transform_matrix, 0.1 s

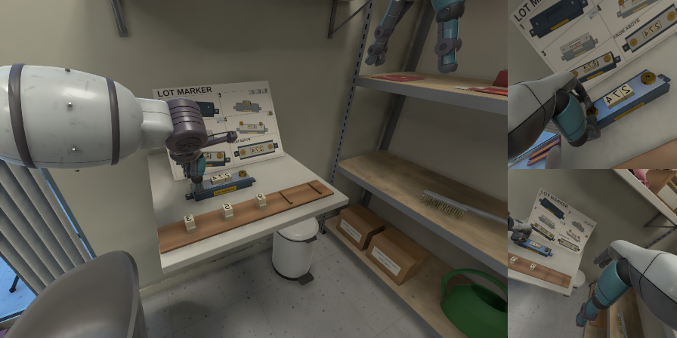R 593 -407 371, 0 0 -100, 100 0 0, 119, tips 21 -14 152, 30 130 154, 6 130 155. L 812 -21 30, 0 1 -100, -99 -13 0, 9, tips 24 -36 133, 26 -76 135, 9 -56 78. Camera 266 -27 396, 82 -26 -51, -30 -96 0
right matrix: 0.001 1.000 0.001 0.593 1.000 -0.001 0.000 -0.407 0.000 0.001 -1.000 0.371; gripper: 0.119; thumb: 0.021 -0.014 0.152; index: 0.030 0.130 0.154; middle: 0.006 0.130 0.155
left matrix: 0.132 -0.991 -0.005 0.812 -0.991 -0.132 0.006 -0.021 -0.006 0.004 -1.000 0.030; gripper: 0.009; thumb: 0.024 -0.036 0.133; index: 0.026 -0.076 0.135; middle: 0.009 -0.056 0.078

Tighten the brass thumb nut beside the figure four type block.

left matrix: -0.033 -0.999 -0.007 0.812 -0.999 0.033 -0.002 -0.021 0.002 0.007 -1.000 0.030; gripper: 0.000; thumb: 0.025 -0.047 0.129; index: 0.028 -0.064 0.129; middle: 0.009 -0.055 0.078
